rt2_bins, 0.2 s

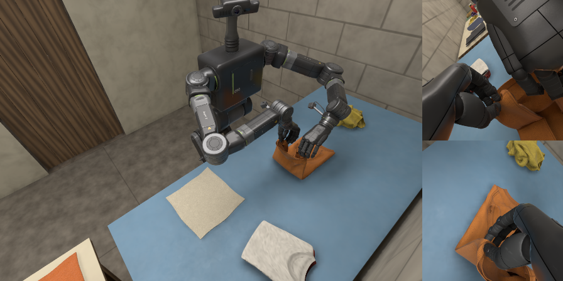R 335 6 945, -1 -19 -98, 1 98 -19, 0, tips 16 42 122, 21 57 124, 4 57 124, -13 53 121, -28 55 109. L 454 -1 955, -1 -26 -96, 1 96 -26, 0, tips 16 -42 122, 21 -57 125, 4 -56 124, -12 -52 121, -28 -54 109. Base. Camera 790 -679 1712, -61 39 -69, 61 79 -9

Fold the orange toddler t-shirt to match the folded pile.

0 128 143 130 122 128 127 255 128 128 128 128 128 128 128 128 128 128 128 128 128 128 128 129 144 130 122 128 128 254 128 128 128 128 128 128 128 128 128 128 128 128 128 128 128 128 128 128
